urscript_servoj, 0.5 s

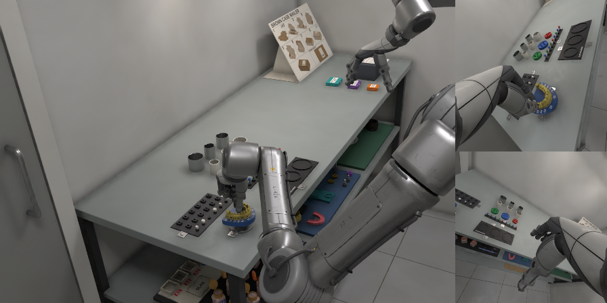R joints 56 77 -45 129 -119 80 -115, 515 -249 308, 0 0 -100, 100 0 0, 104, tips 9 -10 133, 25 112 135, 7 113 135, -11 113 131. L joints 24 34 -33 107 32 -70 19, 635 192 88, 1 0 -100, -89 46 0, 0, tips 17 -39 134, 17 -61 136, 7 -47 77, -10 -44 69. Torso joints 861. Base. Camera -137 938 843, 64 -60 -48, -72 -69 -8
servoj([0.9851, 1.3496, -0.7819, 2.2487, -2.0695, 1.3927, -2.0124]) # right
rq_move(0) # right
set_thumb([0.009, -0.010, 0.133]) # right
set_index([0.025, 0.112, 0.135]) # right
set_middle([0.007, 0.113, 0.135]) # right
set_ring([-0.011, 0.113, 0.131]) # right
servoj([0.4243, 0.5967, -0.5742, 1.8754, 0.5520, -1.2140, 0.3242]) # left
rq_move(255) # left
set_thumb([0.017, -0.039, 0.134]) # left
set_index([0.017, -0.061, 0.136]) # left
set_middle([0.007, -0.047, 0.077]) # left
set_ring([-0.010, -0.044, 0.069]) # left
set_torso([0.861])
set_base([0.000, 0.000, 0.0000])

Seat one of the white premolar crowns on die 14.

servoj([0.4186, 0.5939, -0.5774, 1.8625, 0.5533, -1.1982, 0.3146]) # left
set_thumb([0.017, -0.042, 0.134]) # left
set_index([0.018, -0.059, 0.136]) # left
set_base([0.000, 0.000, 0.0001])
